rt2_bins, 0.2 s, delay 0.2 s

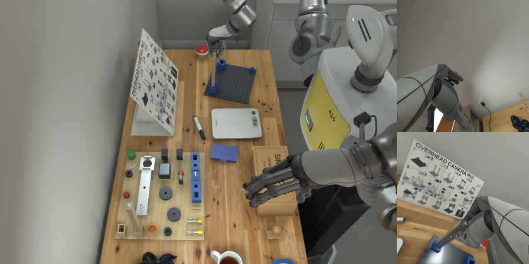R 321 -587 235, 3 3 -100, 89 -46 2, 3, tips 16 35 134, 17 61 135, 7 48 68, -11 46 60. L 384 287 659, 49 3 -87, -87 -1 -49, 104, tips 9 10 133, 25 -112 135, 6 -113 135, -11 -113 131. Base. Camera 571 541 1229, -9 -58 -81, -99 16 0

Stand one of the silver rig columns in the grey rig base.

0 128 127 124 128 128 128 255 128 128 128 128 128 128 128 128 128 128 128 128 128 128 128 128 128 128 0 128 128 128 128 128 128 128 128 128 128 128 128 128 128 128
